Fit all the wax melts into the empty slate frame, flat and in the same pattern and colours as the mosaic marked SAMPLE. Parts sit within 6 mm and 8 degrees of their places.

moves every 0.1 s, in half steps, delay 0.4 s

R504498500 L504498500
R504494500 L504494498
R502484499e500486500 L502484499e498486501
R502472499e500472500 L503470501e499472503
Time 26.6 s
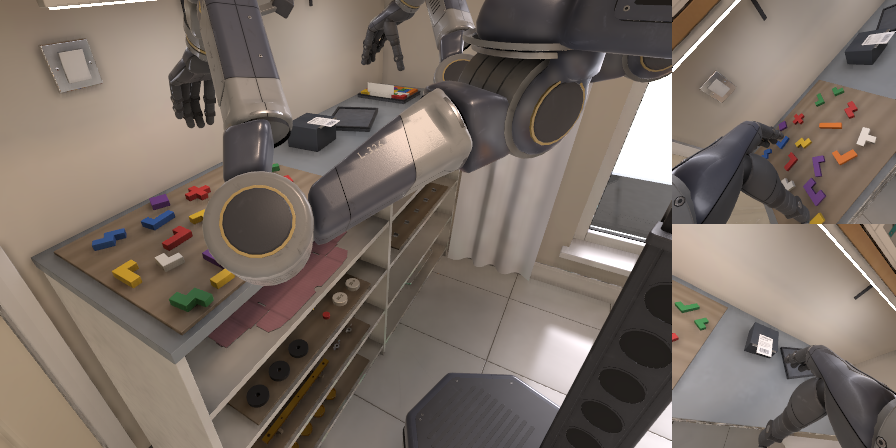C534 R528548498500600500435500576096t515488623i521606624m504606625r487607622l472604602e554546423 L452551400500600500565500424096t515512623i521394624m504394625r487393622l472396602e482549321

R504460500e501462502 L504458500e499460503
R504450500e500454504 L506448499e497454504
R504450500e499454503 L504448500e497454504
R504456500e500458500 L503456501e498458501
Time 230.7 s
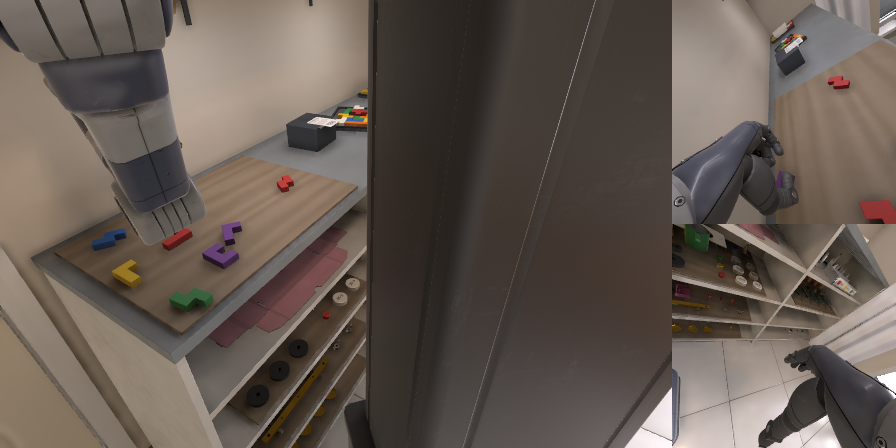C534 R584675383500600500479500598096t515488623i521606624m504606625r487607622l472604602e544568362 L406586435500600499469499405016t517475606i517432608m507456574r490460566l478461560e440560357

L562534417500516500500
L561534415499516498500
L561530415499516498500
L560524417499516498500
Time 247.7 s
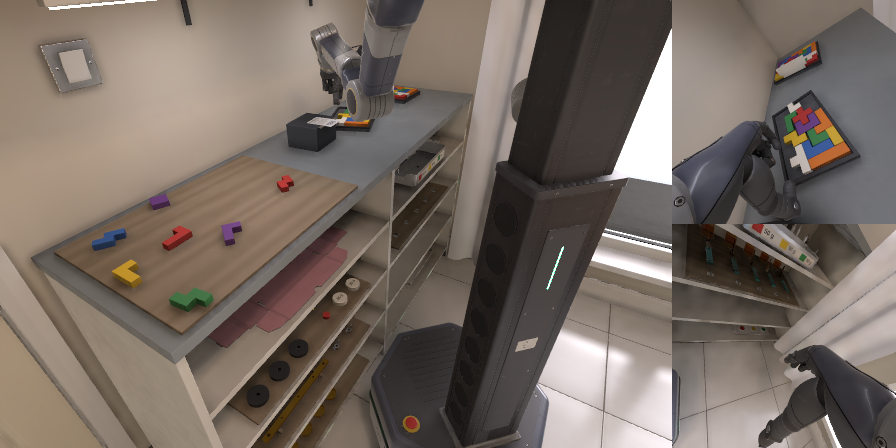C534 R653675491500600500479500598096t515488623i521606624m504606625r487607622l472604602e613568470 L499589561501600501487501401031t516485608i516421609m507457574r490460566l479461560e517562466

L436500409498484501500
L439502407499484498500
L442502408499484498500
L445508409498482501500
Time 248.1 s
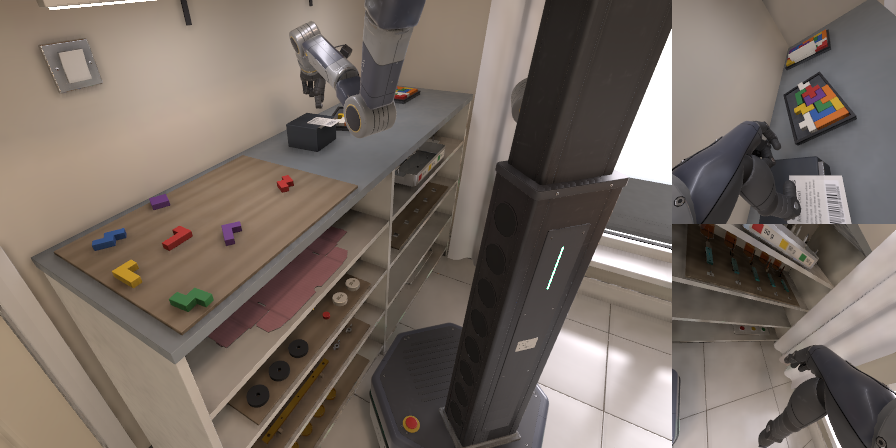C534 R653675491500600500479500598096t515488623i521606624m504606625r487607622l472604602e613568470 L485587541501600501496501400031t516485608i516421609m507457574r490460566l479461560e517567455

L446516408498480501500
L449526409500480500500
L452534410500482500500
L454538409498480501500
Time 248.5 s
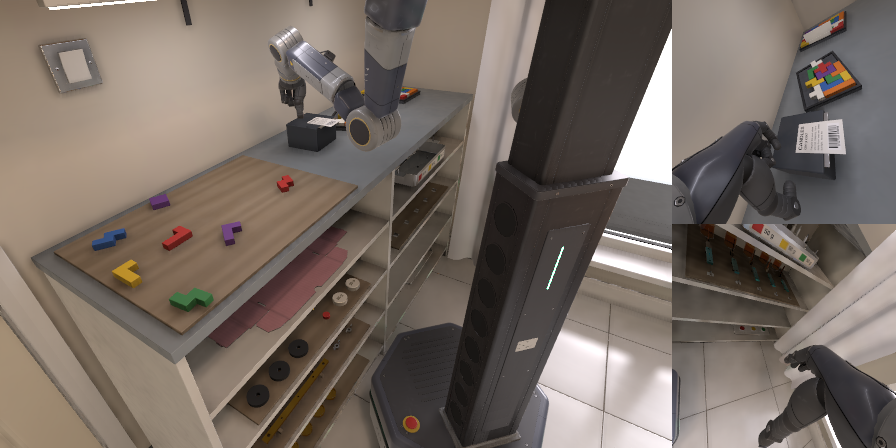C534 R653675491500600500479500598096t515488623i521606624m504606625r487607622l472604602e613568470 L471587521501600501508501400031t516485608i516421609m507457574r490460566l479461560e518570446

L457536407498478501500
L458524405500478500500
L459512402500478500500
L462504399498476501500
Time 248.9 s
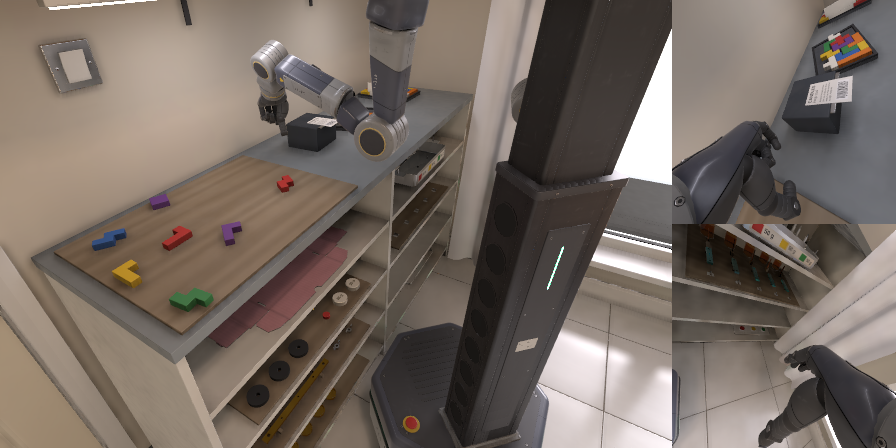C534 R653675491500600500479500598096t515488623i521606624m504606625r487607622l472604602e613568470 L460593501501600501523501403031t516485608i516421609m507457574r490460566l479461560e522572438

L464502398498476501500
L466500399500476500500
L470498397500476500500
L473498395498476501500
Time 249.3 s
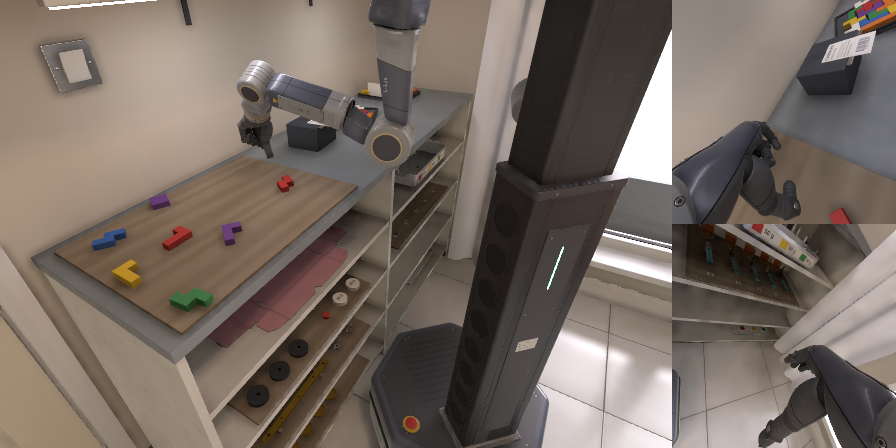C534 R653675491500600500479500598096t515488623i521606624m504606625r487607622l472604602e613568470 L450599480501600501539500408031t516485608i516421609m507457574r490460566l479461560e526572433

L473500395498476501500
L477500393499476498500
L479498392499478498500
L481498393498478501500
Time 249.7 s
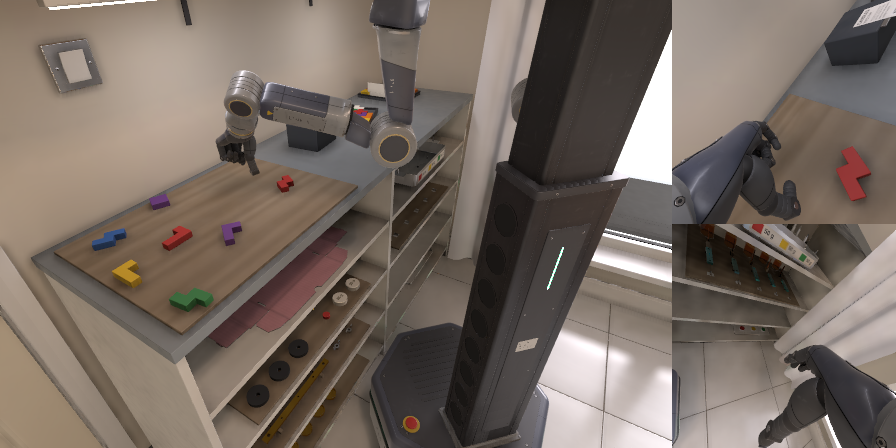C534 R653675491500600500479500598096t515488623i521606624m504606625r487607622l472604602e613568470 L443599457500600501556500417031t516485608i516421609m507457574r490460566l479461560e526572433

L485500392498480501500
L488500393498480501500
L490500392500482500500
L491500391500484500500
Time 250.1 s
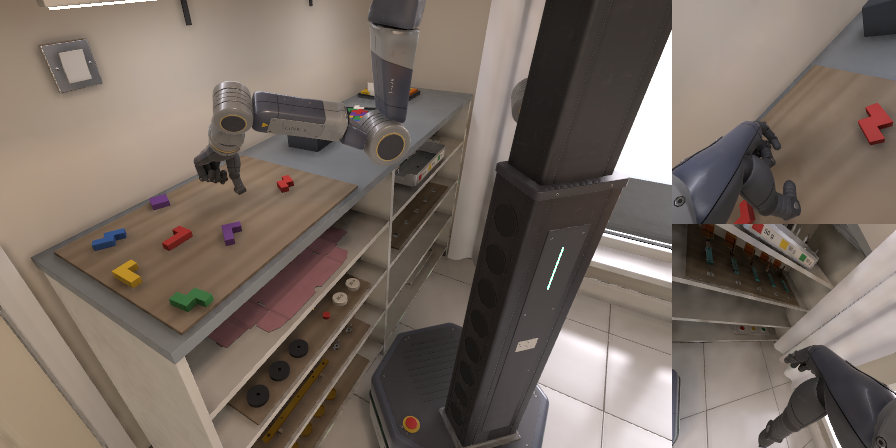C534 R653675491500600500479500598096t515488623i521606624m504606625r487607622l472604602e613568470 L437599433501600501570500429031t516485608i516421609m507457574r490460566l479461560e520572435

L492500393498484501500
L494502392497486499500
L496504391497488499500
L497506393498488501500
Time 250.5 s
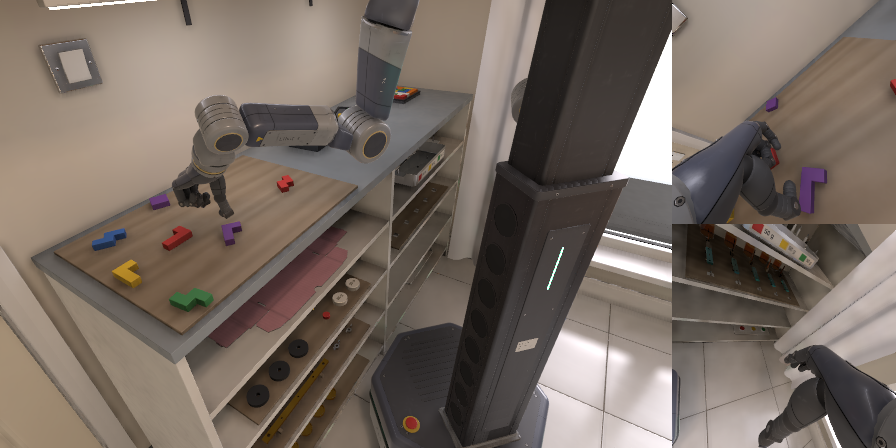C534 R653675491500600500479500598096t515488623i521606624m504606625r487607622l472604602e613568470 L434599409500600501580500440031t516485608i516421609m507457574r490460566l479461560e509570435

L498510396498490501500
L498516410498494501500
L500518427500494500500e464472458
L501514448e467474474
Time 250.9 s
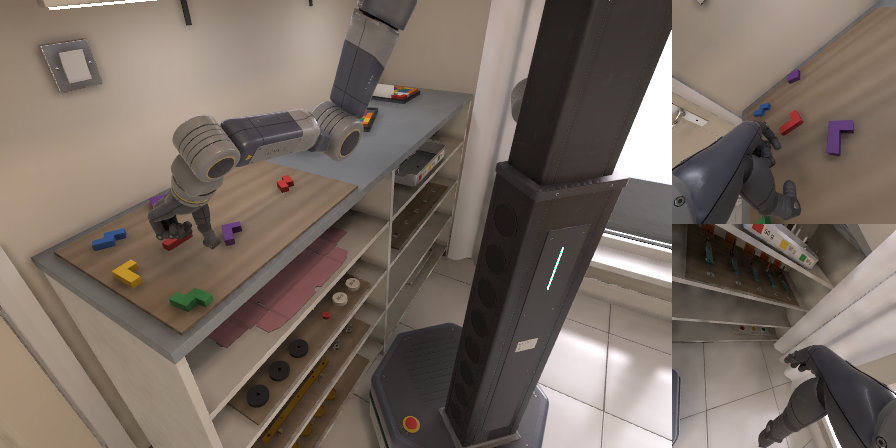C534 R653675491500600500479500598096t515488623i521606624m504606625r487607622l472604602e613568470 L433600385501600500586499449031t516485608i516421609m507457574r490460566l479461560e495565428

L500510469498498501500e482482482
L501504484
hold
hold
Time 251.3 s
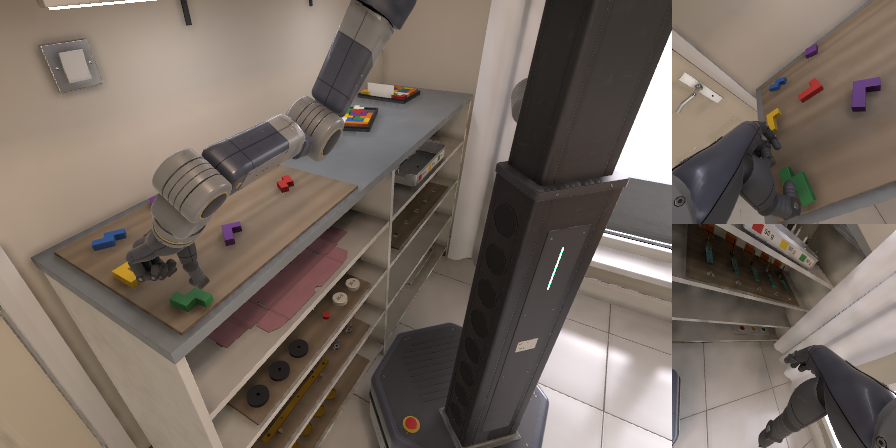C534 R653675491500600500479500598096t515488623i521606624m504606625r487607622l472604602e613568470 L432604365501600501589500455031t516485608i516421609m507457574r490460566l479461560e486559416

hold
hold
hold
L503500501
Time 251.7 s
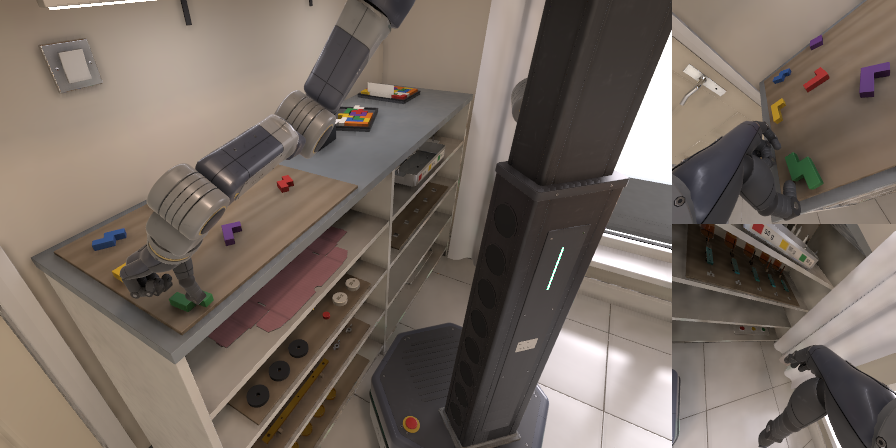C534 R653675491500600500479500598096t515488623i521606624m504606625r487607622l472604602e613567470 L432605360500600500590500456031t516485608i516421609m507457574r490460566l479461560e484556414

L504500503
hold
hold
hold
hold
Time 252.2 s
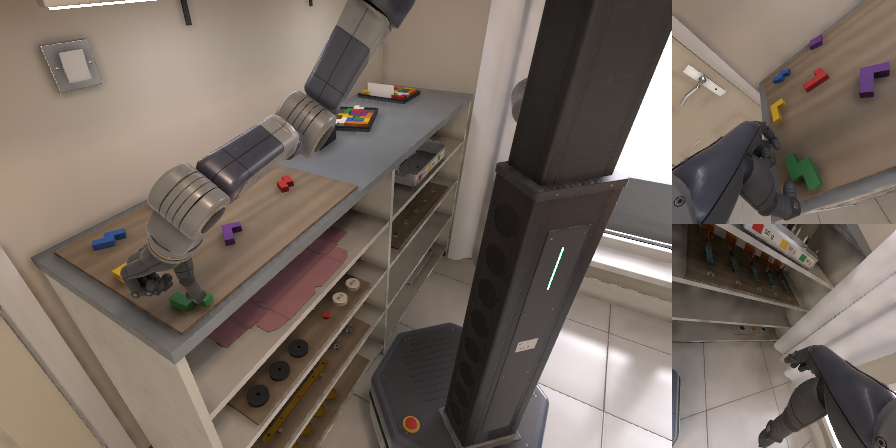C534 R653675491500600500479500598096t515488623i521606624m504606625r487607622l472604602e613567470 L432605360500600500590499455031t516485608i516421609m507457574r490460566l479461560e484556414

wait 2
L502510499
L500522500
L500526500
L502522499
L502514499
L502506499
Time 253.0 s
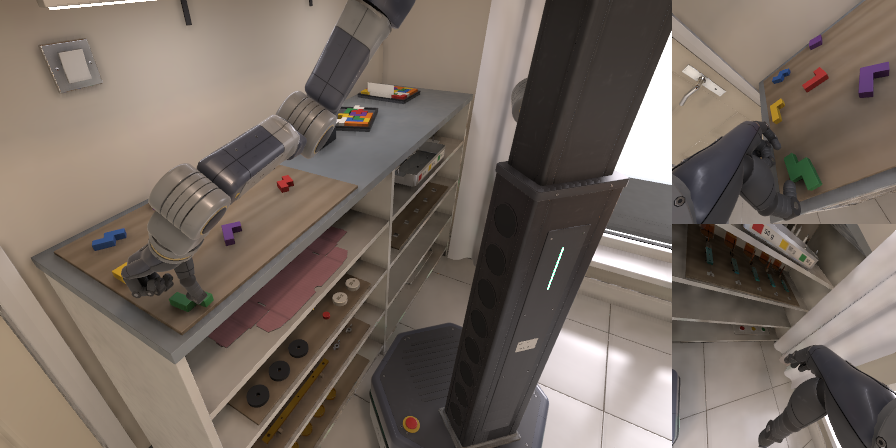C534 R653675491500600500479500598096t515488623i521606624m504606625r487607622l472604602e613567470 L432606361500600500590500456031t516485608i516421609m507457574r490460566l479461560e484557414

hold
L503500501
hold
hold
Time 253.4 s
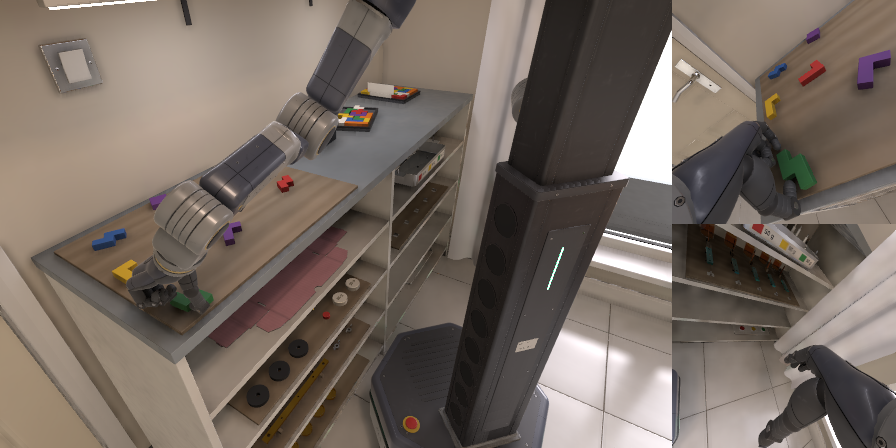C534 R653675491500600500479500598096t515488623i521606624m504606625r487607622l472604602e613567470 L432611360500600500590499456031t516485608i516421609m507457574r490460566l479461560e485557414

Lt500497499i500504499
Lt500496499i500505499
hold
Lt501495499i501505500
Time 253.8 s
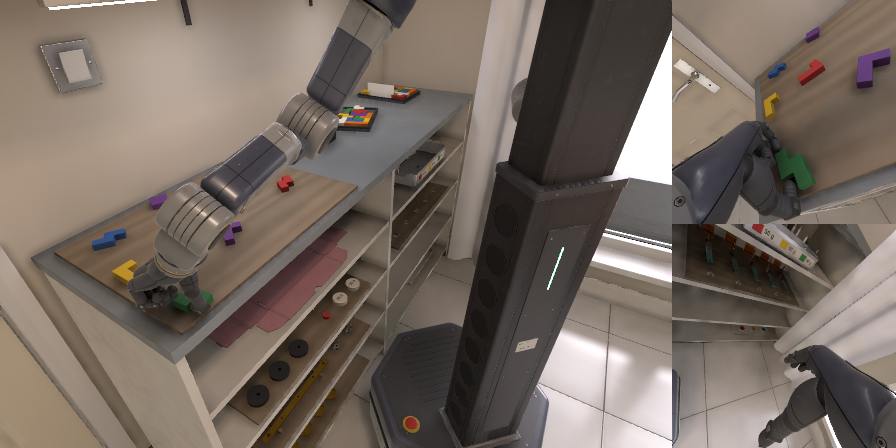C534 R653675491500600500479500598096t515488623i521606624m504606625r487607622l472604602e613567470 L432612361500600500590499456031t516485608i516421609m507457574r490460566l479461560e485557414

Li501505500
Li501505500
Lt499501500i500501499
Lt499498499i500504498m500500498r500500498l500500498
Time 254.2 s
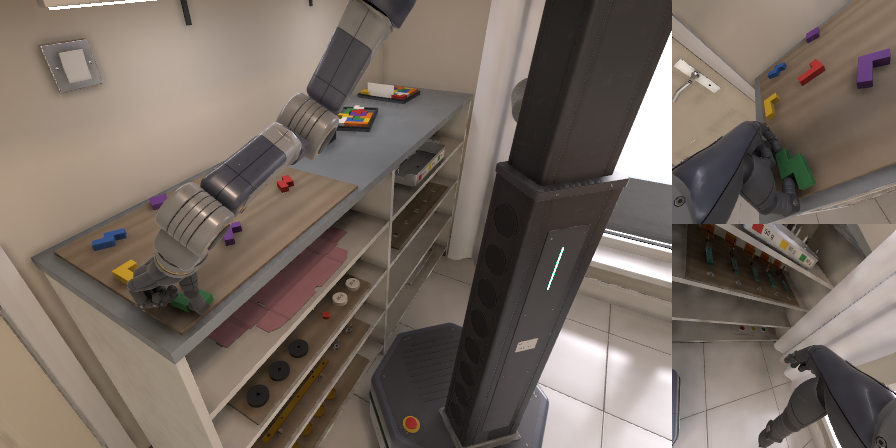C534 R653675491500600500479500598096t515488623i521606624m504606625r487607622l472604602e613567470 L432612361500600500590499456026t516481607i516425608m507457574r490460566l479461560e485557414

Lt500494498i501506497m500500497r500500497
Lt501493498m500500497l501500497
L502496499t501492498i501508498m500500497r500500497
L502484499m500500497r500500497l501499498
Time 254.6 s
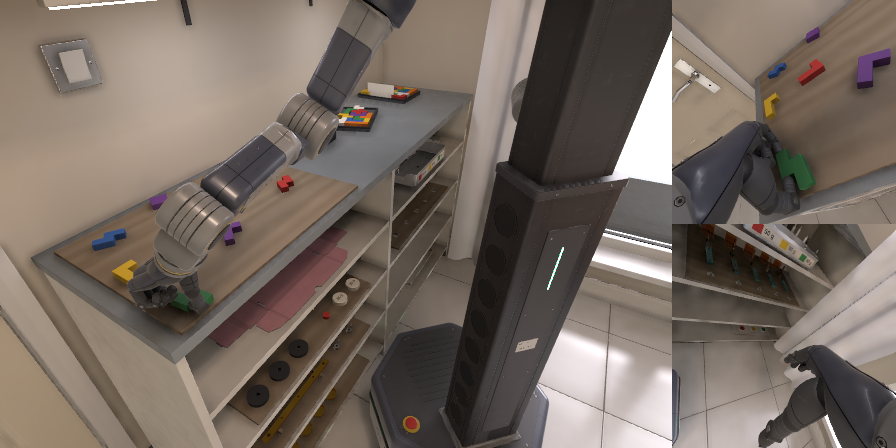C534 R653675491500600500479500598096t515488623i521606624m504606625r487607622l472604602e613567470 L432611361500600500590500456023t516480607i517429608m507457574r490460566l479461560e485557414

L502472499m500500497l500500498
L502466499m500500497r500500497l500500498
L502468499
L503480501m500500497r500499497l500499498
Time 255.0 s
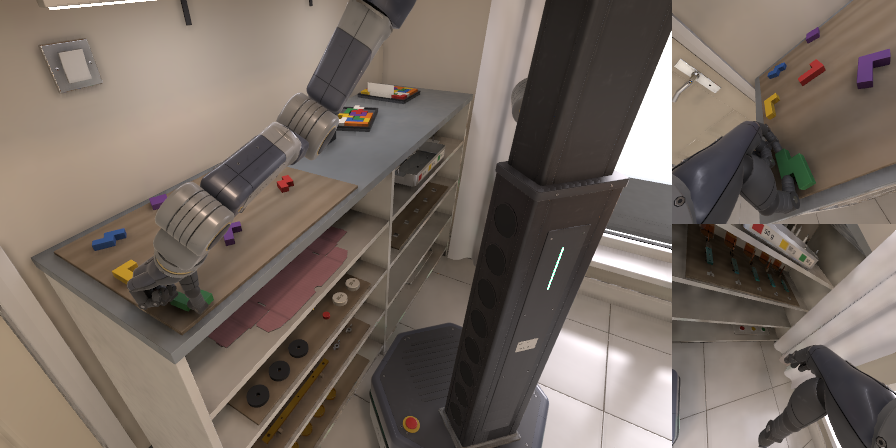C534 R653675491500600500479500598096t515488623i521606624m504606625r487607622l472604602e613567470 L432611361500600500590500456021t517478606i517429607m507456570r490460562l479461557e485557414

hold
hold
L502500499m500499498r500499498l500499498
L501498502
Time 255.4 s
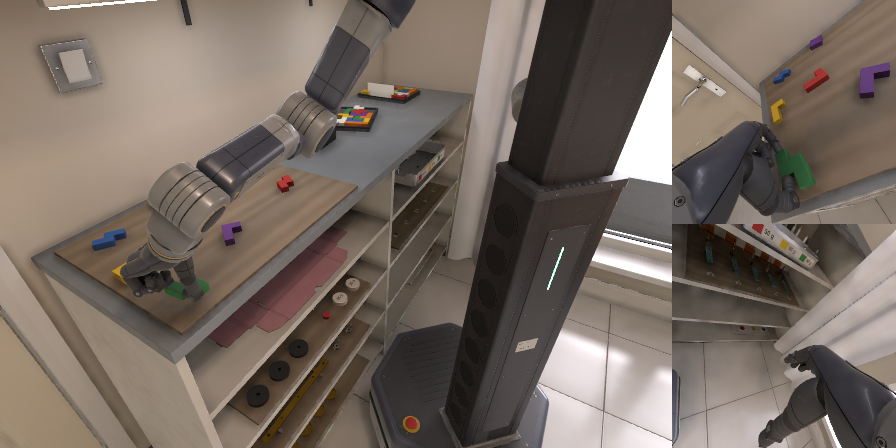C534 R653675491500600500479500598096t515488623i521606624m504606625r487607622l472604602e613567470 L432604360500600499590500456021t517478606i517429608m507456567r490460559l479460554e484557414

L502492513500502500500
L502488532r499499499
L502484555500504500500
L501482575500508500500
L503484592502510499500
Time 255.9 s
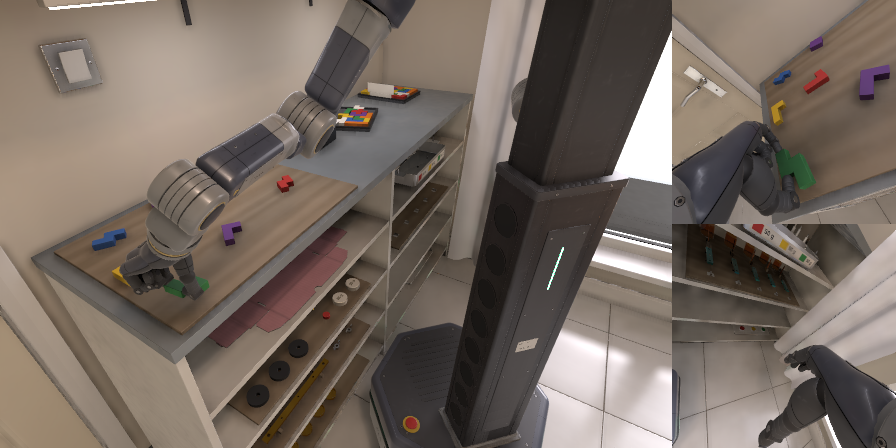C534 R653675491500600500479500598096t515488623i521606624m504606625r487607622l472604602e613567470 L432604361500600500589499455021t517478606i517429608m507455563r490458556l478459551e484557414

L504488605502512499500e538524559
L506492608502514499500e545524556
L508494607502516499500e553524545
L510496607503518501500e558522536
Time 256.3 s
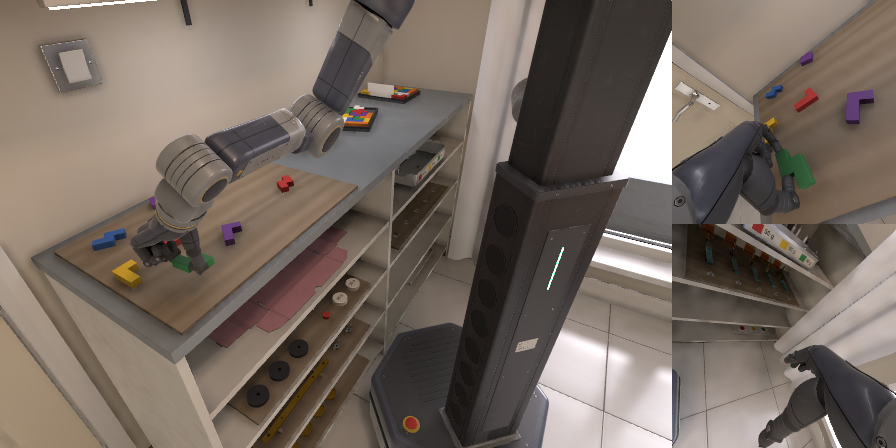C534 R653675491500600500479500598096t515488623i521606624m504606625r487607622l472604602e613567470 L432601375501600499587499451021t517478606i517429608m507455563r490458556l478458551e488560422

L510498607503518501500
L513498605502518499500
L516498606502520499500
L519500607502522499500
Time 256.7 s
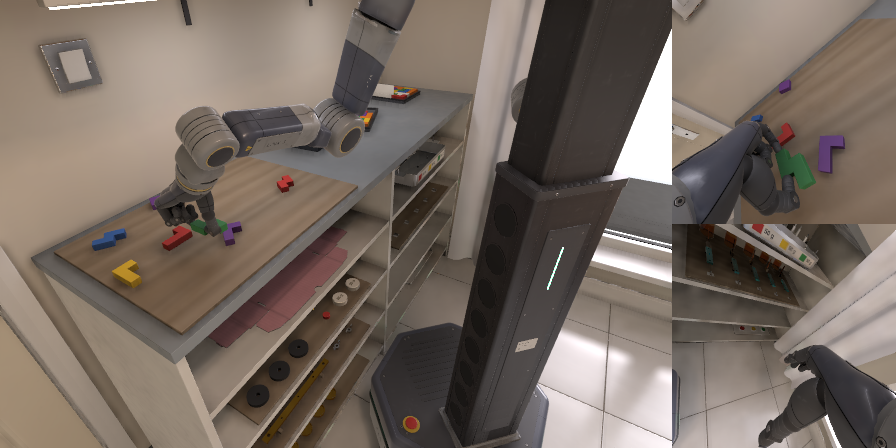C534 R653675491500600500479500598096t515488623i521606624m504606625r487607622l472604602e613568470 L433599399501600500581499442021t517478606i517429608m507455563r490458556l478458551e498566435

L519500604502524499500
L522500605503524501500
L526498603501524502500
L529498601500526500500
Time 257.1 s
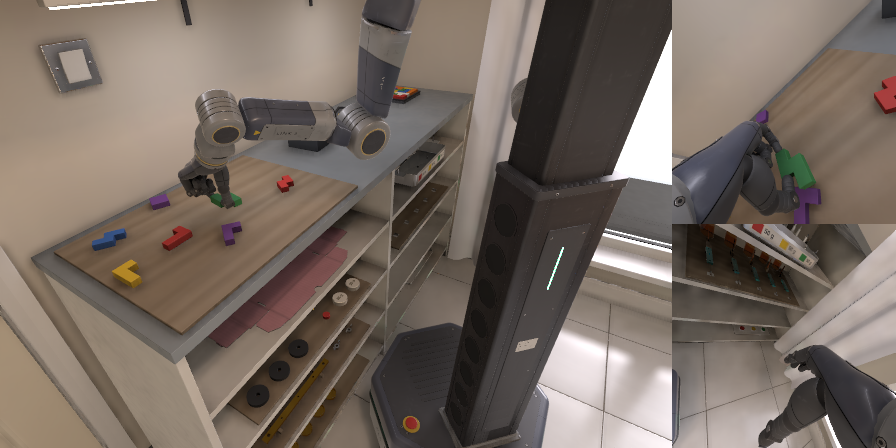C534 R653675491500600500479500598096t515488623i521606624m504606625r487607622l472604602e613568470 L435599424501600500572499430021t517478606i517429608m507455563r490458556l478458551e512570439

L530498603502526499500
L532500602502526499500
L536500601502526499500
L537498600502528499500
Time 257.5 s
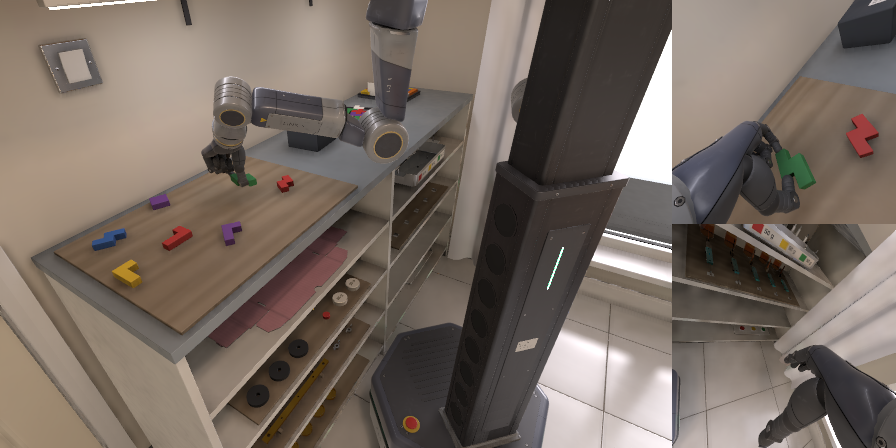C534 R653675491500600500479500598096t515488623i521606624m504606625r487607622l472604602e613568470 L439599445501600500559499419021t517478606i517429608m507455563r490458556l478458551e522572437

L539496599502528499500
L539490599502526499500
L541482598503524501500
L541470593501522502500
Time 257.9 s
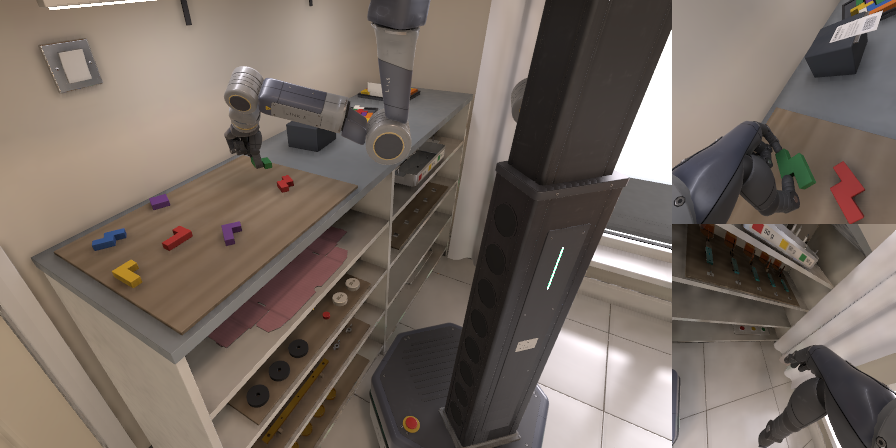C534 R653675491500600500479500598096t515488623i521606624m504606625r487607622l472604602e613568470 L447599471502600500539499408021t517478606i517429608m507455563r490458556l478458551e525572436

L539462590500522500500
L542460591502522499500
L542464591502520499500
L543474593502518499500
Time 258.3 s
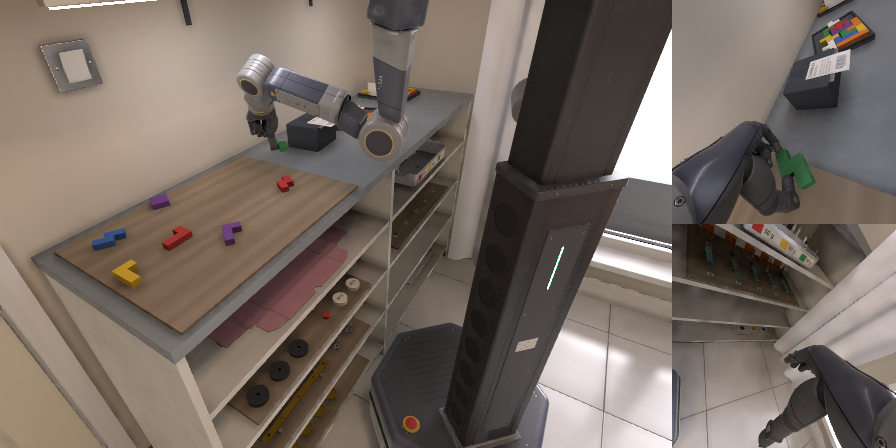C534 R653675491500600500479500598096t515488623i521606624m504606625r487607622l472604602e613568470 L456596494502600500520499402021t517478606i517429608m507455563r490458556l478458551e523571439

L546484595500518500500
L547492597500518500500
L545496596502516499500e497478553
L546498595502514499500
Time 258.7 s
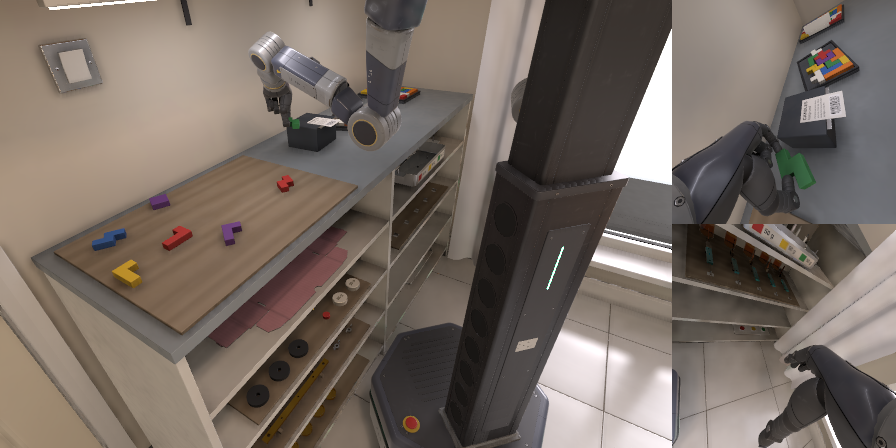C534 R653675491500600500479500598096t515488623i521606624m504606625r487607622l472604602e613568470 L465588515502600500504500400021t517478606i517429608m507455563r490458556l478458551e519569448

L547498597503512501500
L545498596503510501500
L545500596500510500500
L545506596500508500500
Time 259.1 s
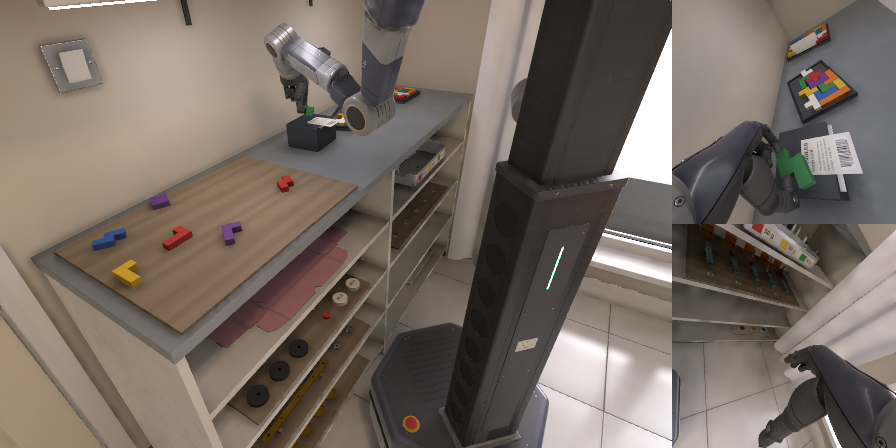C534 R653675491500600500479500598096t515488623i521606624m504606625r487607622l472604602e613568470 L475587537503600499491499400021t517478606i517429608m507455563r490458556l478458551e517565459

L544514594503506501500
L542528591503506501500
L538538586502504499500
L527550565502502499500
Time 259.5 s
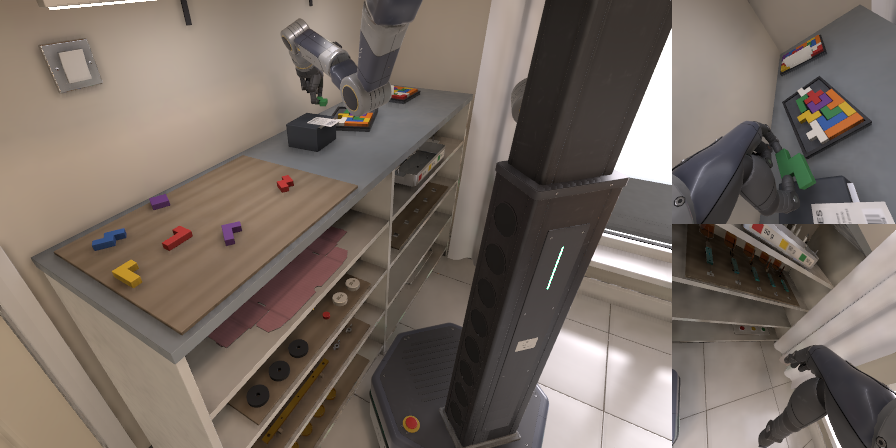C534 R653675491500600500479500598096t515488623i521606624m504606625r487607622l472604602e613568470 L485588559502600498482499402021t517478606i517429608m507455563r490458556l478458551e516558471

L517556540
L509546522503500501500
L503530512
L502514504
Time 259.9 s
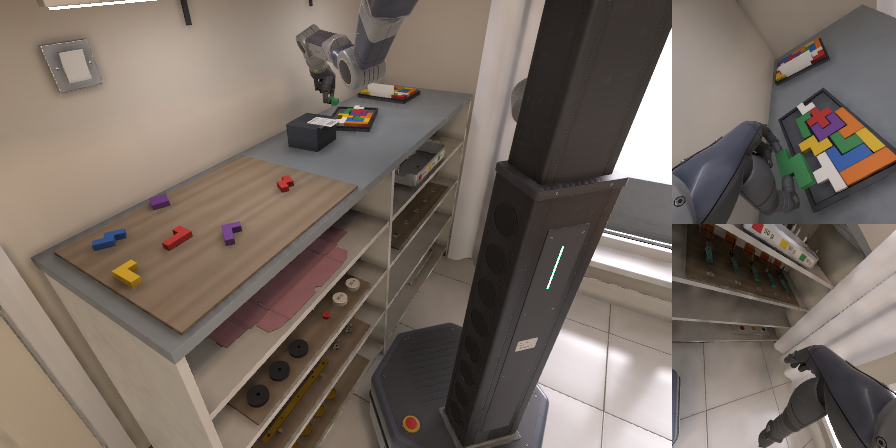C534 R653675491500600500479500598096t515488623i521606624m504606625r487607622l472604602e613568470 L494595579503600498478498403021t517478606i517429608m507455563r490458556l478458551e514546483

hold
hold
hold
hold
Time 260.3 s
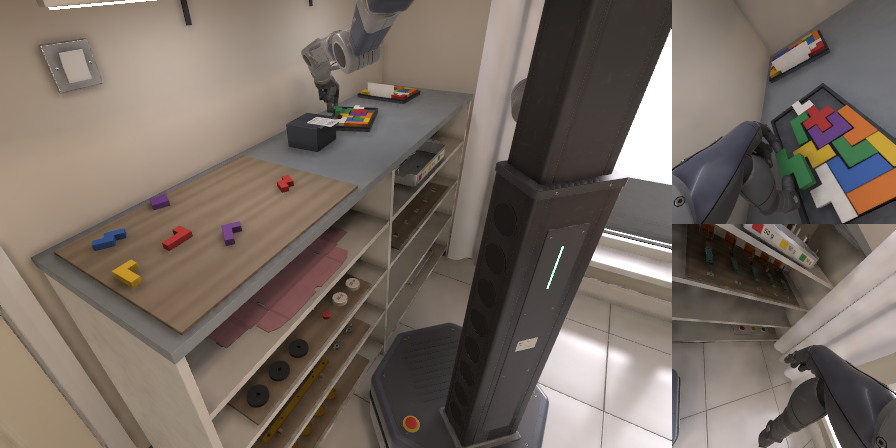C534 R653675491500600500479500598096t515488623i521606624m504606625r487607622l472604602e613568470 L496604585503600498477499403021t517478606i517429608m507455563r490458556l478458551e512538489

hold
L500498496
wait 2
L500496496
hold
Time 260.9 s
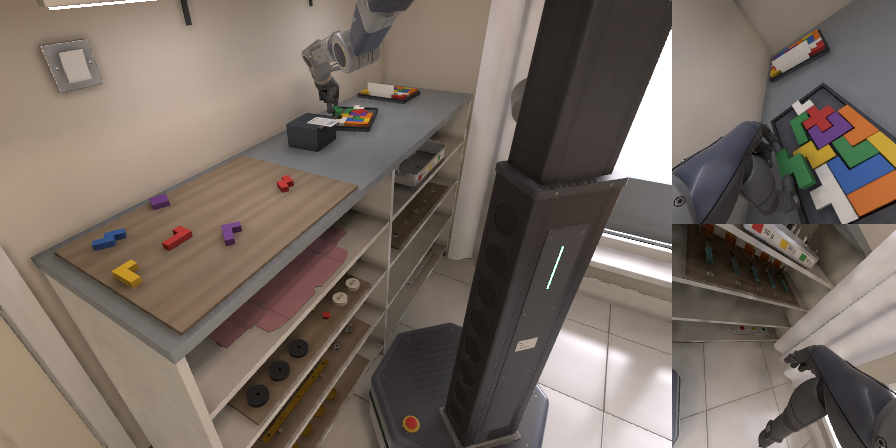C534 R653675491500600500479500598096t515488623i521606624m504606625r487607622l472604602e613568470 L496604585502600499478499403021t517478606i517429608m507455563r490458556l478458551e512538489

hold
hold
hold
L501498497
hold
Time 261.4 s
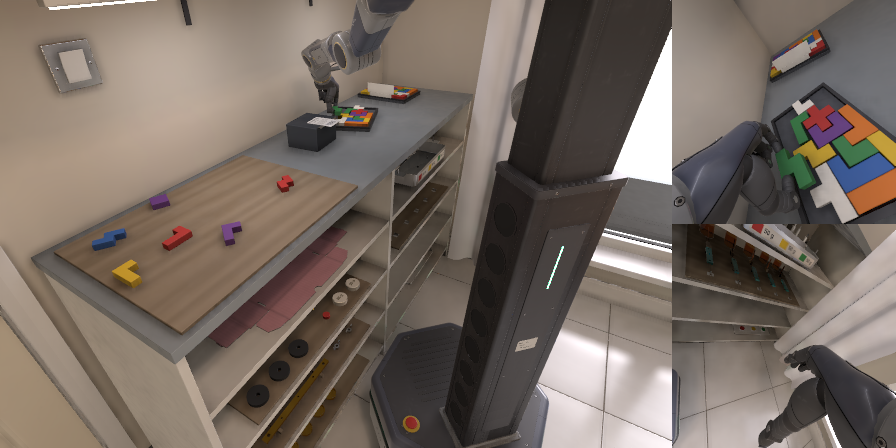C534 R653675491500600500479500598096t515488623i521606624m504606625r487607622l472604602e613568470 L496604584503600499478499403021t517478606i517429608m507455563r490458556l478458551e512538489

hold
L501502497502502499500
L501508497
L501508497
L500506496
L500506496
L500508496
L503506496
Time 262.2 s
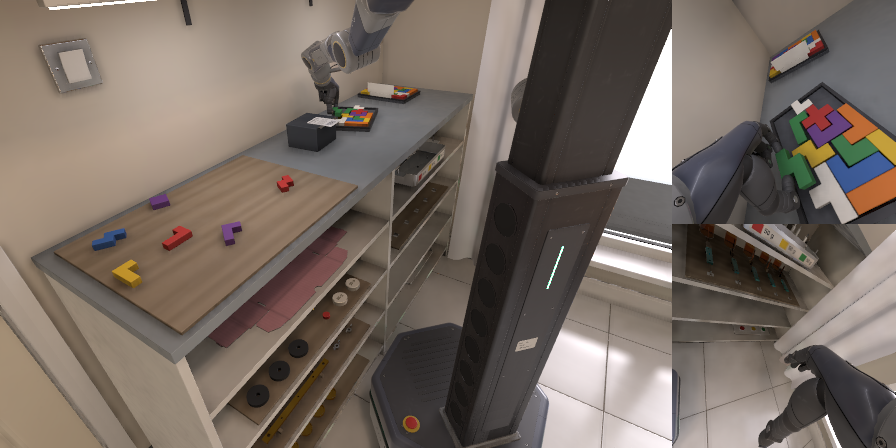C534 R653675491500600500479500598096t515488623i521606624m504606625r487607622l472604602e613568470 L496605585503600499477500403021t517478606i517429608m507455563r490458556l478458551e511538489

L505506496
L505508496
L503508496
L501506497
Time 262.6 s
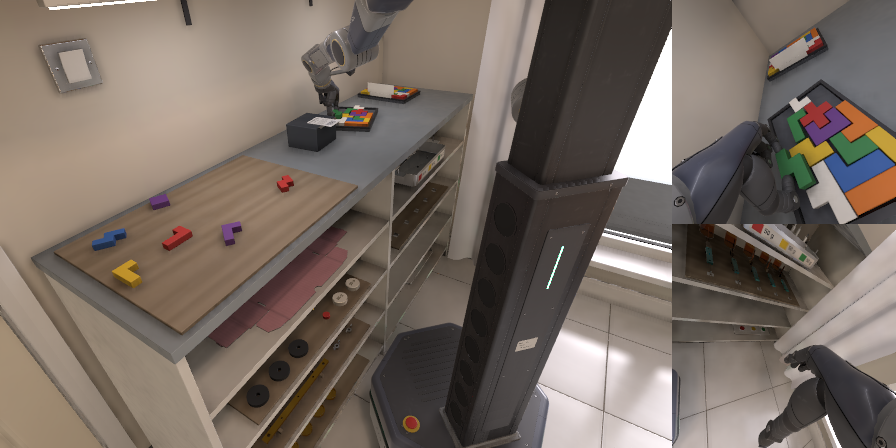C534 R653675491500600500479500598096t515488623i521606624m504606625r487607622l472604602e613568470 L496607585503600499477500403021t517478606i517429608m507455563r490458556l478458551e510536490

hold
L502500495
L502498495
hold
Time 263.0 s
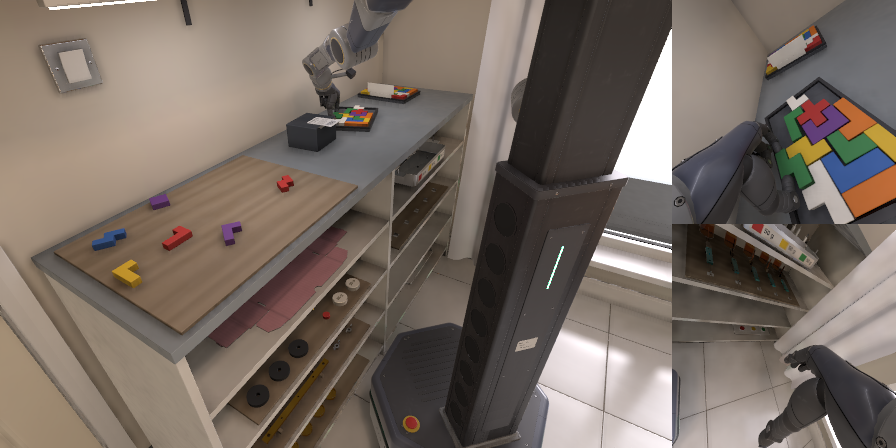C534 R653675491500600500479500598096t515488623i521606624m504606625r487607622l472604602e613568470 L496610585503600499477500403021t517478606i517429608m507455563r490458556l478458551e510535490

Lt500493499i502509497r500499500
hold
hold
hold
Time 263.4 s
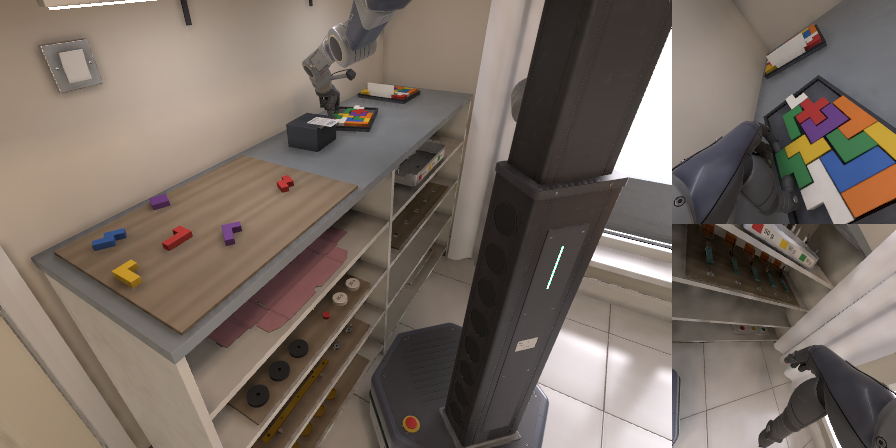C534 R653675491500600500479500598096t515488623i521606624m504606625r487607622l472604602e613568470 L496611585503600499477500403021t517478606i517429608m507455563r490458556l478458551e509535491

L502496495
hold
hold
hold
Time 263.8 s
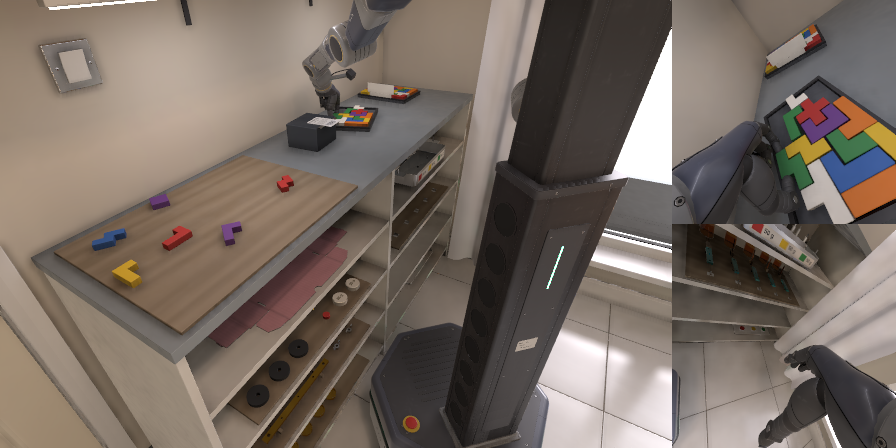C534 R653675491500600500479500598096t515488623i521606624m504606625r487607622l472604602e613568470 L496610585503600499477500403021t517478607i518429608m507455563r490457556l478458551e509535491

hold
hold
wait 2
Lt500496499i500504499
Lt499500500i500501500
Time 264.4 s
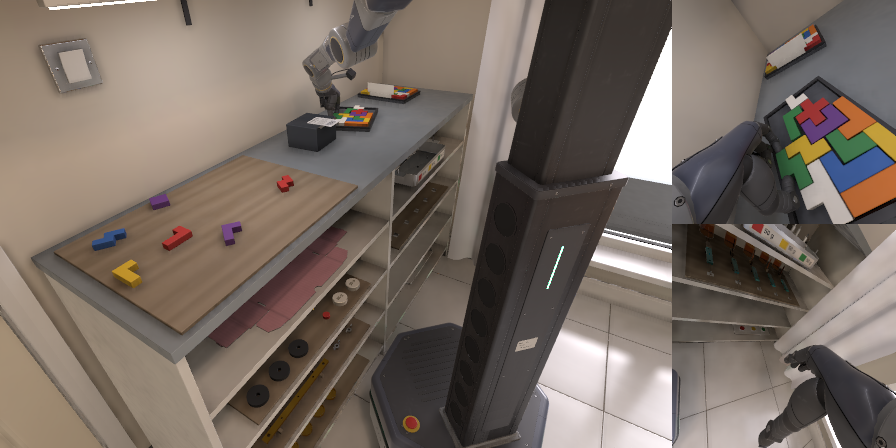C534 R653675491500600500479500598096t515488623i521606624m504606625r487607622l472604602e613568470 L497610584503600499477500403021t517478607i518429608m507455563r490457556l478458551e510535490

Lt500502500i500499500
Lt500503500i500497500
Lt499504500i500496500
Lt499505500i499494499m500501503r500501502l500501501
Lt500503500m500500506r500500504l500501504
Li499498500m500502507r500501504l500501503
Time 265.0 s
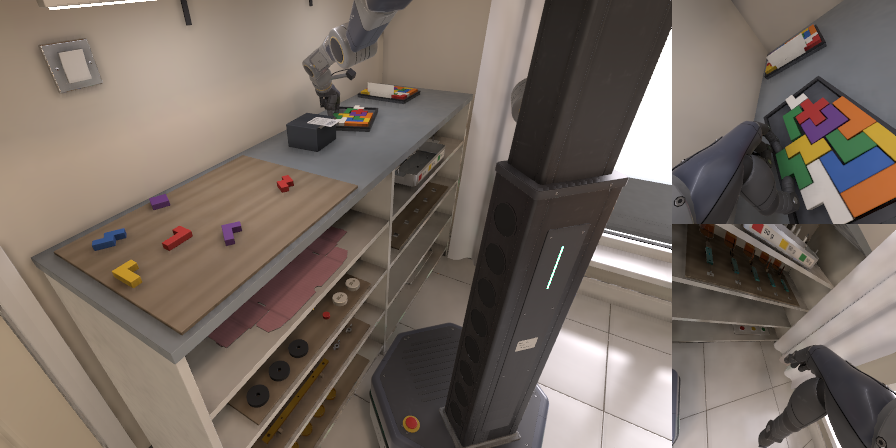C534 R653675491500600500479500598096t515488623i521606624m504606625r487607622l472604602e613568470 L497610584503600499477500403023t516480607i517428608m507455563r490457556l478458551e510535490

Lm500500506r500503504l501501505
Lm500500505r500502504
Lr500501505l500500503
Ll500500502
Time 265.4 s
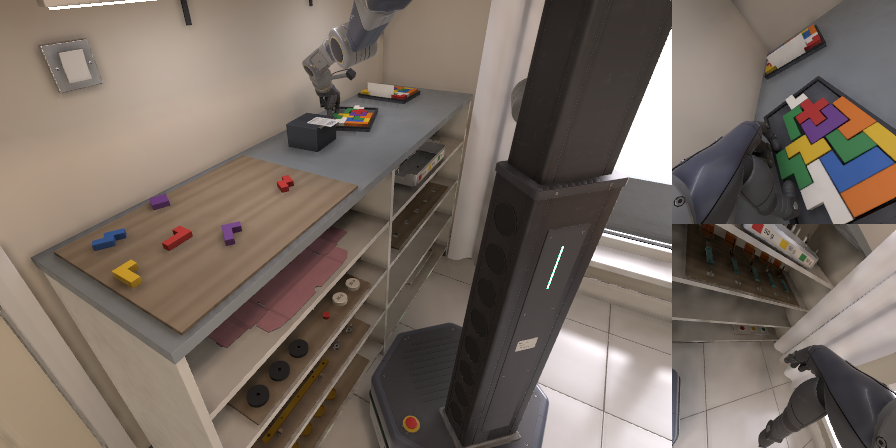C534 R653675491500600500479500598096t515488623i521606624m504606625r487607622l472604602e613568470 L497610584503600499477500403031t516485607i516422607m507456567r490458559l478460554e510535490

hold
Lm499500501r500500501
Ll501500501
L503488496
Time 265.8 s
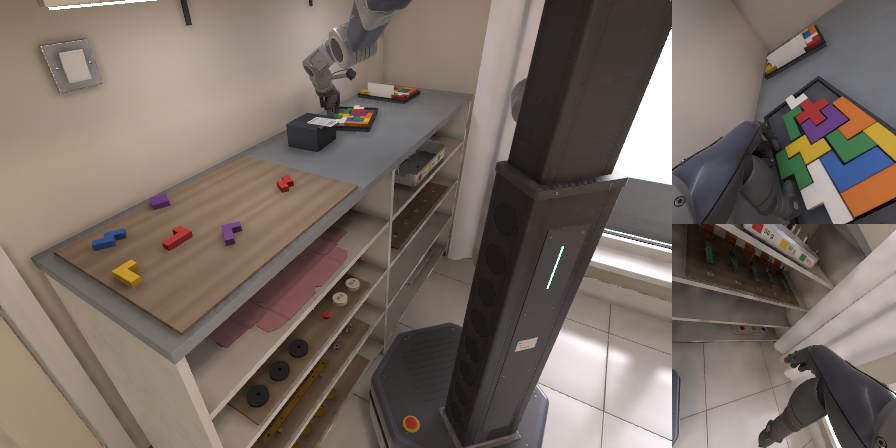C534 R653675491500600500479500598096t515488623i521606624m504606625r487607622l472604602e613568470 L497610584503600499477500403030t516485607i516422608m507456573r490460564l478460558e510535490

L503468496l501501501
L502450495
L500438496
L501432497
L501432497499500498500
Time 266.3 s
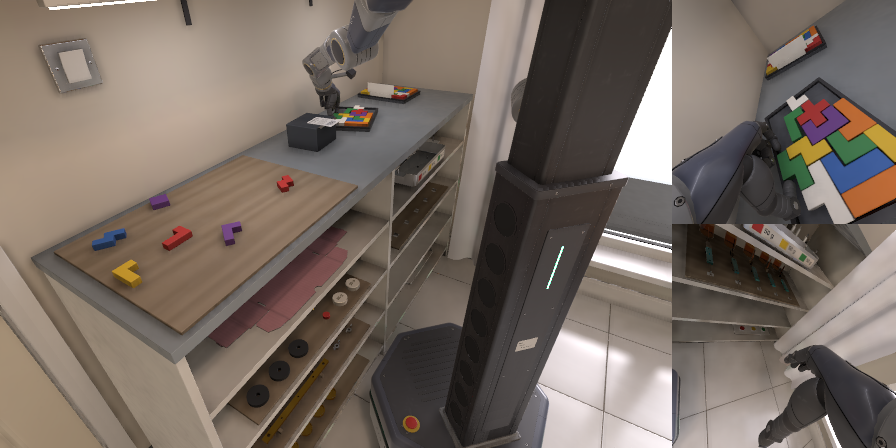C534 R653675491500600500479500598096t515488623i521606624m504606625r487607622l472604602e613568470 L497609585503600499477500403030t516485607i516422608m506456574r490460566l479460559e510536490

L500438496
L501446497
L501462497
L501482497
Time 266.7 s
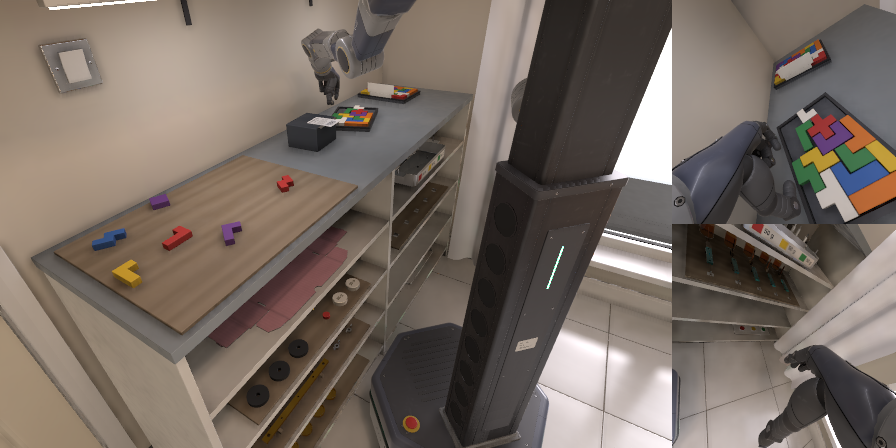C534 R653675491500600500479500598096t515488623i521606624m504606625r487607622l472604602e613568470 L497595584503600500477500403030t516485607i516422608m506456574r490460566l479461560e513541488

hold
hold
hold
hold
